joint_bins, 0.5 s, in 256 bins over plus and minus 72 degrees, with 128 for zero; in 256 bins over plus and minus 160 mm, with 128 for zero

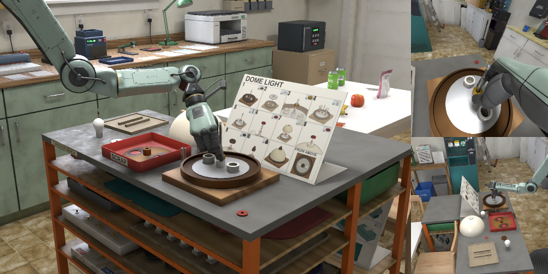R joints 0 21 69 -42 -88 120, 651 -156 91, 33 -13 -93, -38 -93 0, 11, tips 19 35 149, 21 77 150, 8 54 76, -13 52 68. Torso joints 836. Base. Camera 148 -1456 606, 32 90 -31, 94 -33 -1

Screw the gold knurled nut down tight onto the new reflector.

128 152 87 136 112 174 0 128 123 130 127 132 129 128 128 128 128 128 128 128 128 128 128
